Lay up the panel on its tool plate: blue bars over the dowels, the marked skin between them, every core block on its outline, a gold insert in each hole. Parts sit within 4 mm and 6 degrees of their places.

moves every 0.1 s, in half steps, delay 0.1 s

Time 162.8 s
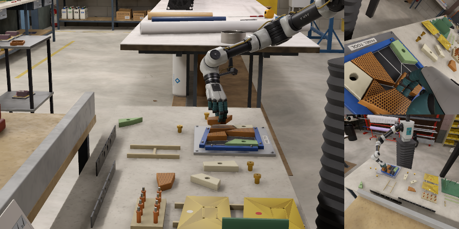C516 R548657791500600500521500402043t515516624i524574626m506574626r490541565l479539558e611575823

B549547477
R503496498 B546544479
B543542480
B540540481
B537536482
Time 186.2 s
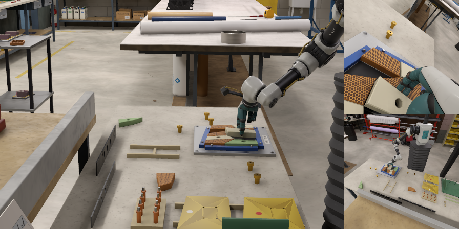C516 R568664774492600501506499600049t515514625i524578625m506577626r490540564l478539558e640586776

Rr500500501l500500501
Ri500501500m500502500
Rr500500501
Rr500500501
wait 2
R490486482500494500500l501500500
R478476464500486500500
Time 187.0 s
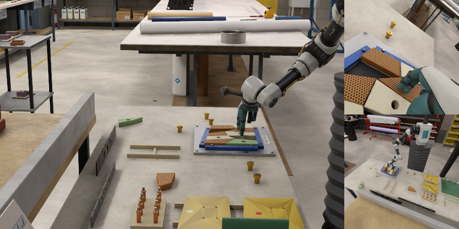C516 R568664774492600501506499600055t515512625i524581625m506582625r490540566l478539559e640586776

R460480435500474497500
R446490416500464497500t500495500i500505500m500505500
R436498398500460497500
R435498397502458499500
R435498397502458499500i500502500
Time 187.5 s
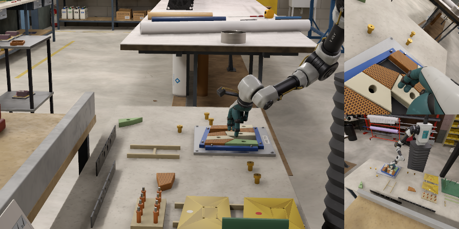C516 R556661756494600499480500598063t515508625i524586625m506586625r490540566l479539559e639603758

R433498398500456500500
R433498398499456498500
R434498399499456498500
R436496398502458499500
R436498398502458499500
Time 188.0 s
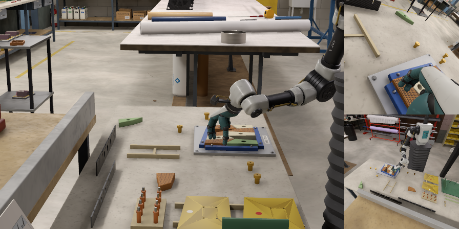C516 R539661731496600497445500584065t515507625i524587625m506587625r490540566l479539559e631613734

R435498397502458499500
R436498398500458500500
R436496398500458500500
R437496400500458500500
R436496398502456499500
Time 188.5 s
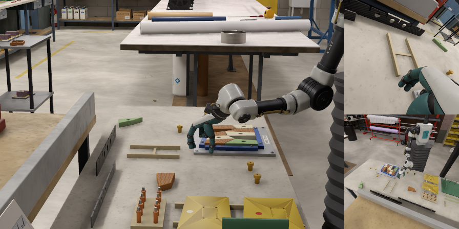C516 R523661706499600498419500559065t515507625i524587625m506587625r490540566l479539559e620613713

R437498400502458499500
R436496398500458500500
R437496400500458500500
R437496400501458502500
R439496403501458502500
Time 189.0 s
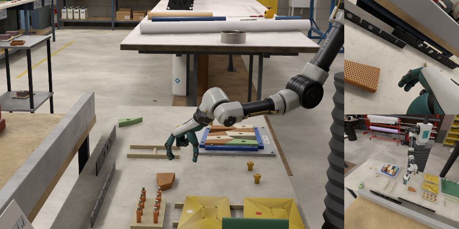C516 R508661683500600499404501529065t515507625i524587625m506587625r490540566l479539559e609607699

R447496415500464500500
R457496432500472500500
R475496461500484500500
hold
hold
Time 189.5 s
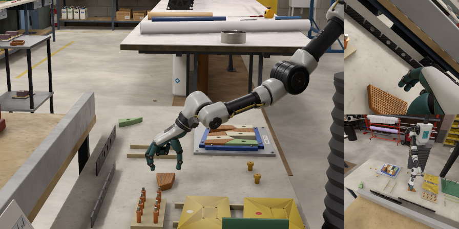C516 R495661664501600500400501501065t515507625i524587625m506587625r490540566l479539559e594592686

R506496501
hold
hold
hold
R504496499
hold
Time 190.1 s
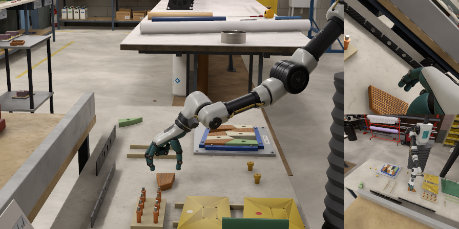C516 R495661664501600500400501501065t515507625i524587625m506587625r490540566l479539559e594592686

R506496501
R503494500
hold
hold
R501516504500500503500
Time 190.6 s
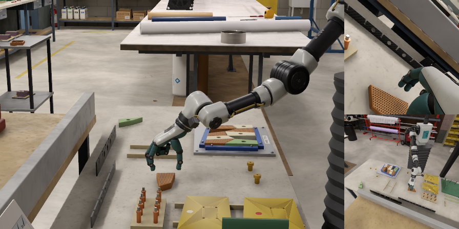C516 R495661664501600500400501501065t515507625i524587625m506587625r490540566l479539559e594593687

R500536507
R502546506
R501536502
R504522499
hold
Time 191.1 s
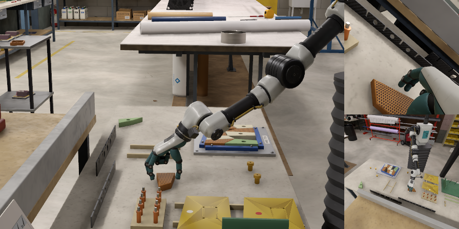C516 R495670665500600500400500501065t515507625i524587625m506587625r490540566l479539559e589586684

R504496499
Rt500505500i500495500m500495500
hold
R503496500i500495500m500495500
Rt500504500i500495500m500495500
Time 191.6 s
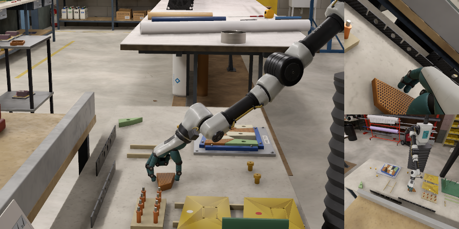C516 R495670665500600500400500501056t515511625i524582625m506582626r490540566l479539559e588585684

Rt500504500i500495500m500495500
Rt500504500i500495500m500495500
Rt500504500i500495500m500495500
Rt500499500i500495500m501500500
Ri500495500
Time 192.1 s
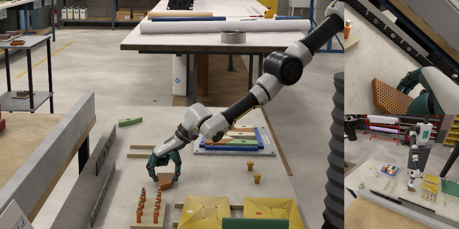C516 R495670665500600500400500501047t515513625i524575625m506577626r490540566l479539559e588585684

R504496499t500502500i500501500m500498499
Ri500501500r500500499l500500499
hold
Rm500499500
Rr500500499
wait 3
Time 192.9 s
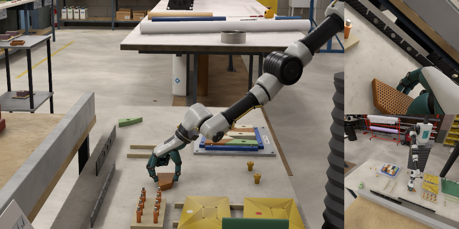C516 R495670665500600500400500501048t515513625i524575626m506577625r490540564l479539558e588585684

hold
R506494501
hold
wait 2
R503478500
R504462502
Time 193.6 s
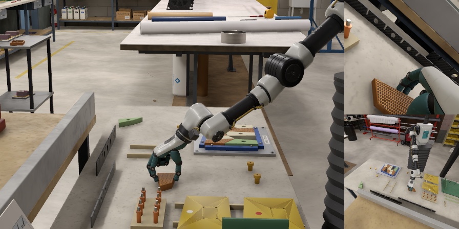C516 R495670666500600500400500501048t515513625i524575626m506577625r490540564l479539558e590588685

R515454514500506500500
R526456530500514500500
R534458542500520500500
R542460553500526500500
R557470570500534500500
